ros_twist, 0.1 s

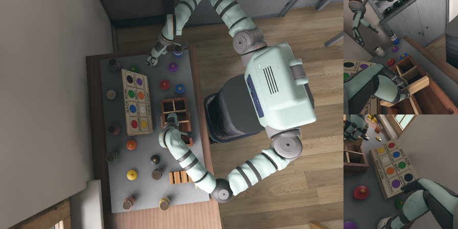R 495 -303 168, 0 0 -100, 94 34 0, 81, tips 13 -10 103, 18 89 104, 3 90 105. L 491 -1 96, -20 12 -97, 5 99 11, 2, tips 13 -30 105, 18 -43 105, 4 -45 104. Base. Camera 541 98 1105, -4 -14 -99, -96 27 0

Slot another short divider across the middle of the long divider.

right_twist: {linear: {x: 0.000, y: 0.000, z: 0.000}, angular: {x: 0.00, y: 0.00, z: 0.00}}
right_gripper: {position: 0.081}
right_thumb: {thumb_x: 0.000, thumb_y: 0.000, thumb_z: 0.000}
right_index: {index_x: 0.000, index_y: 0.000, index_z: 0.000}
right_middle: {middle_x: 0.000, middle_y: 0.000, middle_z: 0.000}
left_twist: {linear: {x: 0.005, y: -0.001, z: -0.006}, angular: {x: 0.06, y: 0.15, z: 0.03}}
left_gripper: {position: 0.000}
left_thumb: {thumb_x: 0.000, thumb_y: 0.000, thumb_z: 0.000}
left_index: {index_x: 0.000, index_y: 0.000, index_z: 0.000}
left_middle: {middle_x: 0.000, middle_y: 0.000, middle_z: 0.000}
cmd_vel: {linear: {x: 0.000, y: 0.000}, angular: {z: 0.00}}
